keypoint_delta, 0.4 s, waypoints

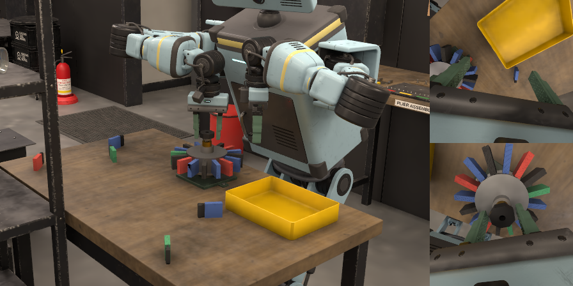R -11 546 1681, -1 100 1, -99 -1 11, 52. L 117 476 1504, 0 100 0, -6 0 -100, 110. Base. Camera 682, 1 32 95, 100 -2 0

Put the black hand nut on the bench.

R499500501450500481552501515 L500500500
